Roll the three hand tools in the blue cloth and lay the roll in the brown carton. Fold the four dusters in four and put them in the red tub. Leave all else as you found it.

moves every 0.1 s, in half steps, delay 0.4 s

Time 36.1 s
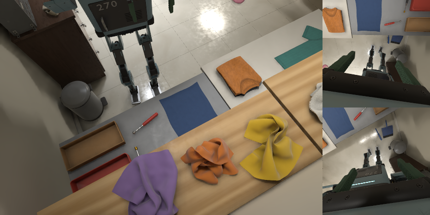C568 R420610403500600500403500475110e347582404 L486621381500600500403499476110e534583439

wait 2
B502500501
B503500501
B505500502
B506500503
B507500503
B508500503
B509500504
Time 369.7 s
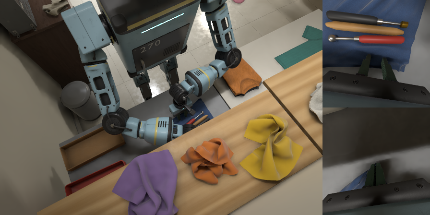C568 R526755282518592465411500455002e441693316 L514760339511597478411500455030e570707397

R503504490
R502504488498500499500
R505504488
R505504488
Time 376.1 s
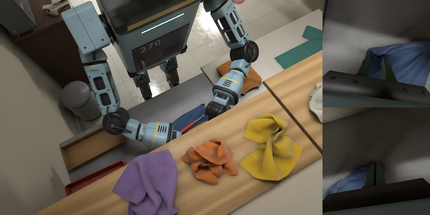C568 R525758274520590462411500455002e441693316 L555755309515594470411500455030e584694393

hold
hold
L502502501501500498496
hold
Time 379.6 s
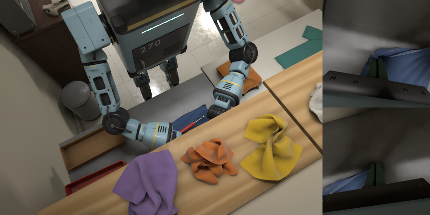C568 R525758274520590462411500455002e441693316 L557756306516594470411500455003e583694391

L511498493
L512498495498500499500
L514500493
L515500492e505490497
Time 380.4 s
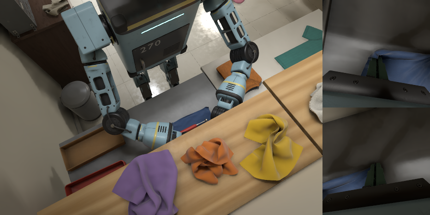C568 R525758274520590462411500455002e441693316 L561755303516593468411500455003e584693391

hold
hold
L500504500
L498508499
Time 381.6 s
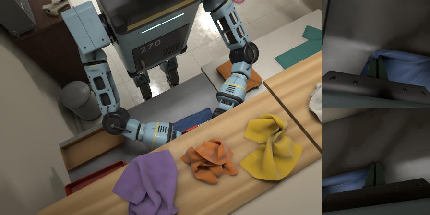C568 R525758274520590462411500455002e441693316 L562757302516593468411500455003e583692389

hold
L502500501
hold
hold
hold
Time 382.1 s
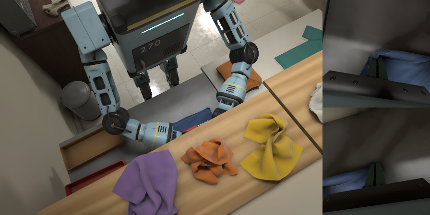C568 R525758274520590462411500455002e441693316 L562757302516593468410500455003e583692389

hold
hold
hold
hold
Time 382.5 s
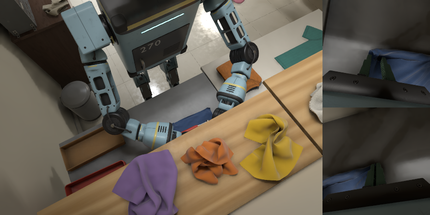C568 R525758274519590462411500455002e441693316 L562757302516593468411500455026e583692390

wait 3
L503502497
L505504494
hold
L501502498
hold
hold
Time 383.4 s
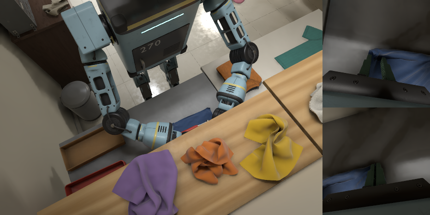C568 R525758274520590462411500455002e441693316 L562757302516593468411500455026e583692389

L500500500500500500496
hold
L500500500500500500496
hold
L500500500500500500496
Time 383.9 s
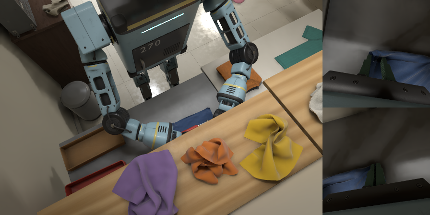C568 R525758274520590462411500455002e441693316 L563757301516593468411500455026e582692389

hold
L500500500500500500496
hold
L500500500500500500497
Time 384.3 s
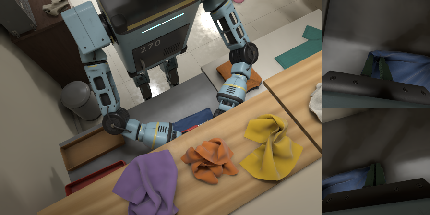C568 R525758274520590462411500455002e441693316 L563757301516593468411500455018e582692389

hold
L500500500500500500497
hold
hold
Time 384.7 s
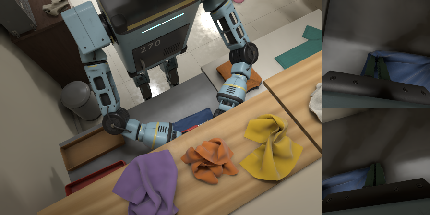C568 R525758274520590462411500455002e441693316 L563757301516593468411500455010e582692389

hold
hold
L500500500500500500505
hold
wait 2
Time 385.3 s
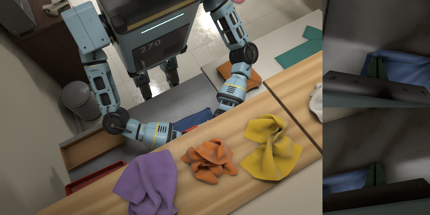C568 R525758274520590462411500455002e441693316 L562757301516593468410500455002e582692389

hold
L502498501
L503494500
L503490497
L504490495
L505490497
L507494495
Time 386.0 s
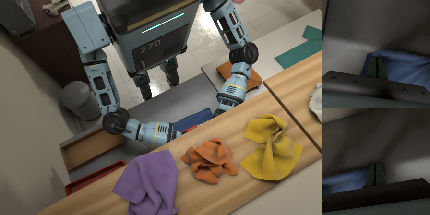C568 R525758274520590462411500455002e441693316 L562757301516593468410500456003e583692389

L507496495498498499500
L506498492
L508498491497500497500
L509498492
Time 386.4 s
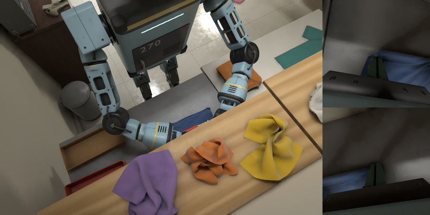C568 R525758274520590462411500455002e441693316 L563755300516593468410500456003e583691389

L508500494498500499500
L509500492498500499500
L509500492498500499500
R500500500 L499500502500500500500
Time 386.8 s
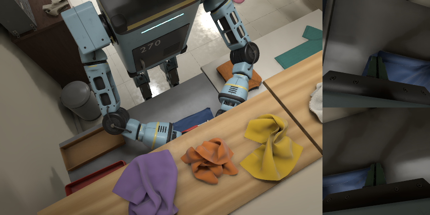C568 R525758274520590462411500455002e441693316 L565754299517593467411500455003e583691388

L496500505
hold
hold
hold
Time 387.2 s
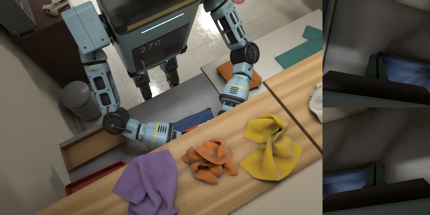C568 R525758274520590462411500455002e441693316 L566754297518592465411500455003e583691388

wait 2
L503500497
L504500493
L503500490
L503500490
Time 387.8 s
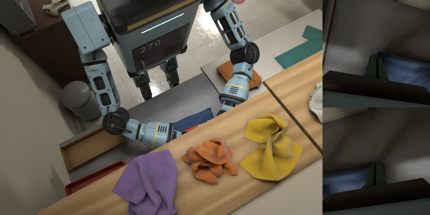C568 R525758274520590462411500455002e441693316 L566754298517592466411500455003e583691388

L505502491
L505502491498498499500
L505502488
L505502488
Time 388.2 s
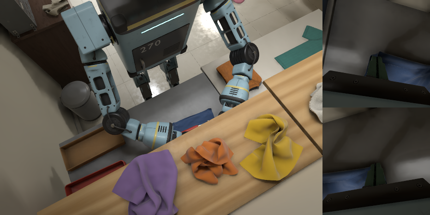C568 R525758274520590462411500455002e441693316 L566754296517592466411500455003e582691387

L503502490
L503502490
L505502488498500499500
L505502488
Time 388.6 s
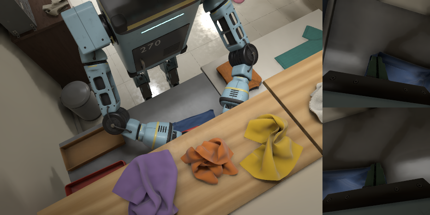C568 R525758274520590462411500455002e441693316 L567755294518592465411500454003e581690385

L503504490498500499500
L503504490497500500500
L505504491
L505506491498500499500
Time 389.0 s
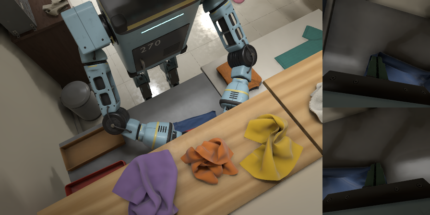C568 R525758274520590462411500455002e441693316 L568755292518592465411500455003e579690384

L503506490
L505506491498500499500
L503506490
L504506493498500499500
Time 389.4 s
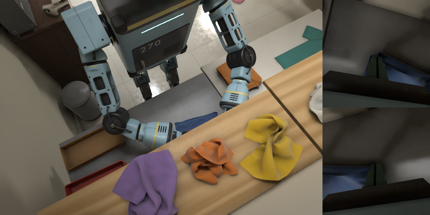C568 R525758274520590462411500455002e441693316 L569756289518591464411500455003e578690383

hold
hold
hold
R500500500500500500523 L500502500500500500523
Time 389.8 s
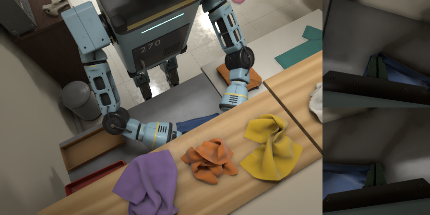C568 R525758274520590462411500455002e441693316 L570758287519591463411500455003e576689381

hold
L500500500
hold
R500500500
hold
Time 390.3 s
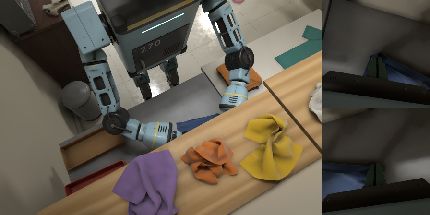C568 R525758274520590462411500455004e441693316 L570758287519591462411500455006e575689381

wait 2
R495470512498500499505 L495472509497500497505
R491444524494500498500 L489446522494500498500
R485448537496500499500 L485448542
R480468551502500501500 L482468558e543502539
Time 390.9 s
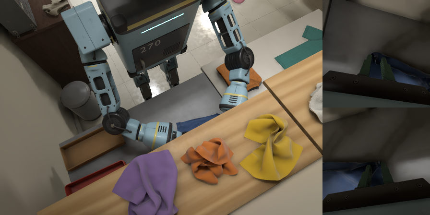C568 R525758274520590462411500455025e441693316 L570758287519591462411500455026e575689381

R479478563 L483478570503498500500e544502544
R478482573503500503500 L484482581504498501500
R476490579e476512506 L484490588
R477492577504500501500e481510507 L485492586503500503500
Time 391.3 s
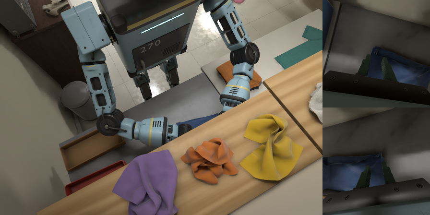C568 R523749279521589460411500455030e436692315 L568749292520589460411500455031e582690386

R477498577510500503500e487512510 L485498584510500506500
R477500577516500509500 L484502578516500509500
R477504577519500511500 L485506577521500510500
R477506580521500512500 L487504578522500511500
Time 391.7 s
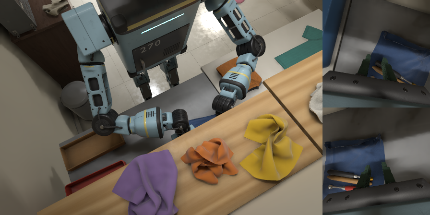C568 R518745294520590461411500455030e430695316 L564745309520590461411500454031e591691397

R476506582521500512500 L487506578522500511500
R476506582522500511500 L487508578524500512500e517494530
R477508580522500511500 L488510576524500512500
R478510576521500510500e504516517 L491508570521500510500
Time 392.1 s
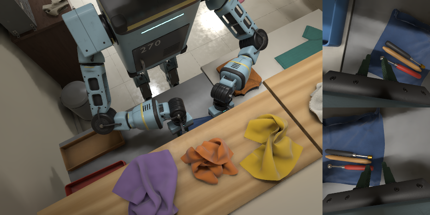C568 R512745313514595473411500455030e427698318 L561745329514595473411500454031e597692407

R486508548512502507500e502510510 L492508543513500506500
R494502516 L498502514
L500500500502500501500
hold
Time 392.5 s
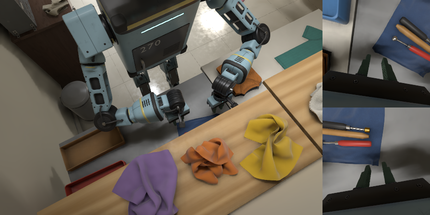C568 R507747331506599489411500454030e428702323 L558746346506599489411500454031e600691414

R501502498501500498497 L500502497502502501497
R507504495503508500500 L499504486502510501500
R509510492506518502500 L498510475504518501500
R511514491506522502500 L499514470506522502500
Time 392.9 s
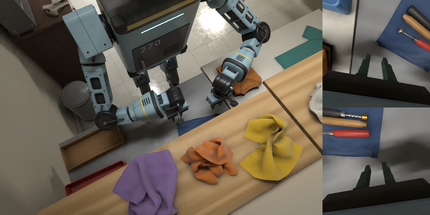C568 R505747335504600492411500455030e428703324 L558747349504600492411500454031e601691416

R509516489506522502500 L499516473506522502500
R509516492507522501500 L498516477506522502500
R508518494507522501500 L497518482506522502500
R507522495504518501500 L497520485504518501500
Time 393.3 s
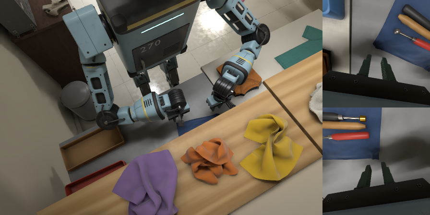C568 R507749334502600495407500463027e429704325 L557749346503600495407501463028e600691413

R507524495502512501500 L499522486504512501500
R505526497 L498524490
R505526497500502500500 L498524493
R503518497 L498516496
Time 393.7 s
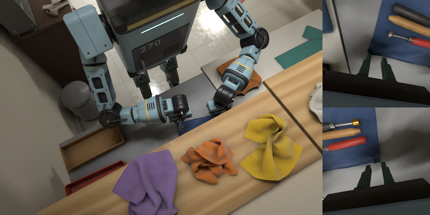C568 R509753333500600499402500479027e431706327 L557753341500600499402500479028e598691408

L501506498
R500500500
hold
hold
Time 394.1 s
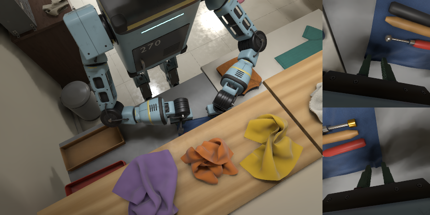C568 R510758332500600500401500483027e433707329 L556758339500600501402500482028e595692405

R500502500 L500502500
R500504500 L500504500
R500506500 L500506500
R500506500 L500506500
R500504500 L500506500
R500504500 L500506500
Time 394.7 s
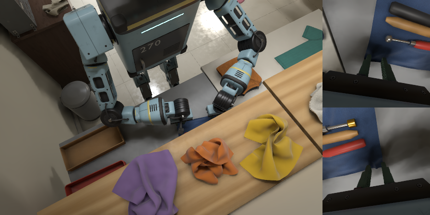C568 R510759332500600500401500483027e433707329 L557758339500600500402500482028e595693405

R500506500 L500504500
R500506500 L500504500
hold
hold
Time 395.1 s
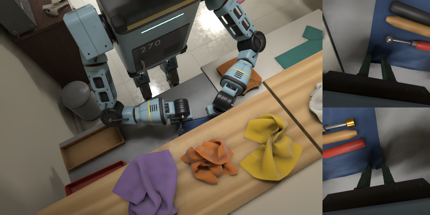C568 R510760332500600500401500483027e433707329 L557759339500600500402500482028e594693405

R500504500500500500496 L499504502500500500496
R503504500 L496504499
R504504501500500500496 L493504499500500500496
R507504501 L493504499
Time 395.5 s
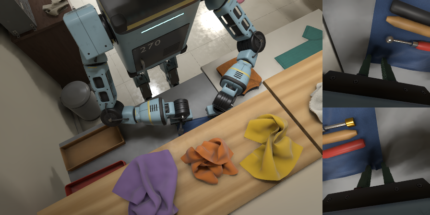C568 R510760332500600500401500483027e433707330 L557760339500600500402500482028e594693405

R507504501500500500496 L491504498499500502496
R507504501 L490504499
R507504501500500500496 L490506499500500500496
R509504502 L491504498
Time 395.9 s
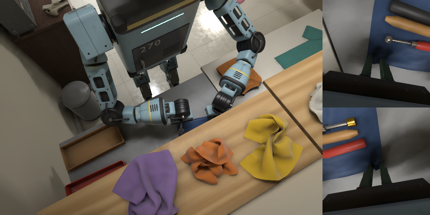C568 R511760332500600500401500483019e433707330 L556760339501600500402501482020e594694405

R507504501500500500497 L493504499500500503497
R504504501
R502504501502500501497 L497504500500500500497
hold
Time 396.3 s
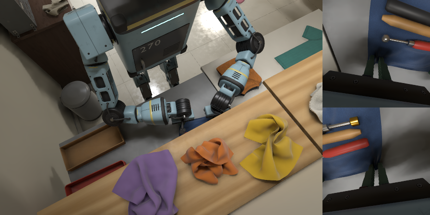C568 R512760332500600500401500483011e434707330 L554760338501600500402501482013e593694404

R500504500500500500500 L500504500500500500497
hold
hold
R500502500500500500505 L499502502499500502505
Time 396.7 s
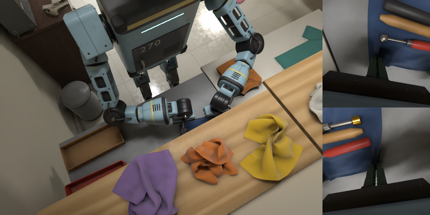C568 R513760332500600500401500483006e436708330 L553760338501600500402501482003e593694404

R500500500
R499498502 L499500504
R497498503500498500500 L498498506
R496496505 L496496507502498501500
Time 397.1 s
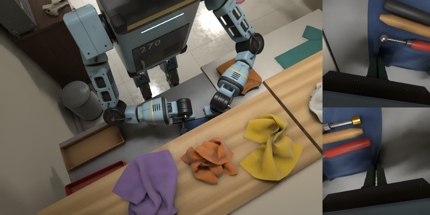C568 R513760332500600500402500483006e436708330 L553760338500600500402501482002e593694404

R495496503502498501500 L495496509
R495498503502496501500 L494498510500496500500
R496500505500496500500 L494500510
R495500506500496500500 L493500512500496500500
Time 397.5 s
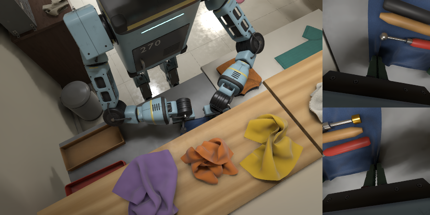C568 R513760333500600500402500482006e435708330 L553760339500600500402500482002e593694405

R494500508500496500500 L491500514500496500500
R492502509500496500500 L493500515500496500500
R492502509500494500500 L491502516500494500500
R492500509500494500500 L490502518500494500500
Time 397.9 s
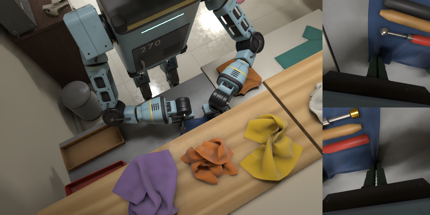C568 R512759334500600500402500479006e434707330 L552759341500600500402500480002e593695406

R492500509500494500500 L490500518500494500500
R491500511500494500500 L490500518500494500500
R491500511500494500500 L487500518502494501500
R489502509500494500500 L486500520502494501500
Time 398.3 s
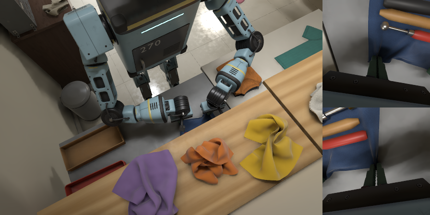C568 R510760335500600500403500476006e433708330 L550759344500600500403500476002e593696408

R491502511502494501500 L488500521500494500500
R491500514502494501500 L488500521500494500500
R490500512500494500500 L488500521500494500500
R490500512500494500500 L486502522500494500500
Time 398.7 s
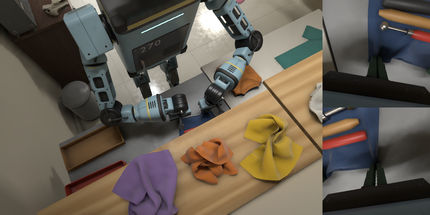C568 R508759338500600500404500471006e431708330 L547759349499600500404500471002e593697410

R490500512500494500500 L486500522500494500500
R490500512500494500500 L486500522500494500500
R488500514500494500500 L486500522500494500500
R490500515 L486500522500494500500
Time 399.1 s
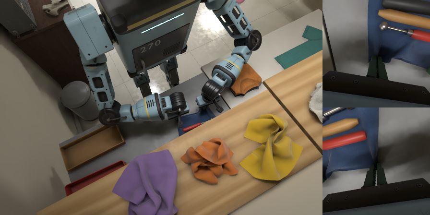C568 R506760340500600500406500466006e429708330 L545759353500600500406500467002e593698413

R488502514500496500500 L485500521500494500500
R488500514500494500500 L485502521e500502506
R490500515500494500500 L485500521500496500500
R488500514500496500500 L488498521500494500500
